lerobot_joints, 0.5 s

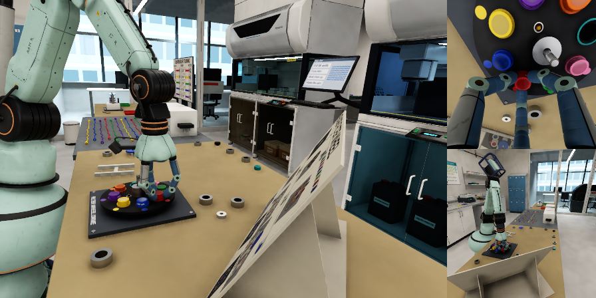R joints 60 12 124 13 40 -98, 177 -333 48, 1 -1 -100, 89 46 0, 19, tips 0 -15 146, 16 9 146, -16 10 146. Torso joints 232. Base. Camera -86 -878 328, 63 73 -27, 76 -65 4
{"j1.pos": 60.3, "j2.pos": 11.8, "j3.pos": 123.9, "j4.pos": 13.4, "j5.pos": 39.8, "j6.pos": -97.7, "grip.pos": 13, "thumb_x.pos": 0.0, "thumb_y.pos": -15.2, "thumb_z.pos": 146.1, "index_x.pos": 15.9, "index_y.pos": 9.2, "index_z.pos": 146.2, "middle_x.pos": -16.0, "middle_y.pos": 9.5, "middle_z.pos": 146.0, "t1.pos": 232.1, "forward.pos": 0.0, "left.pos": 0.0, "turn_left.pos": 0.0}

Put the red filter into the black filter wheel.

{"j1.pos": 60.3, "j2.pos": 11.9, "j3.pos": 124.0, "j4.pos": 13.4, "j5.pos": 39.6, "j6.pos": -97.7, "grip.pos": 17, "thumb_x.pos": 0.0, "thumb_y.pos": -18.6, "thumb_z.pos": 146.4, "index_x.pos": 18.8, "index_y.pos": 10.9, "index_z.pos": 146.4, "middle_x.pos": -18.9, "middle_y.pos": 11.2, "middle_z.pos": 146.3, "t1.pos": 232.1, "forward.pos": 0.0, "left.pos": 0.0, "turn_left.pos": 0.0}
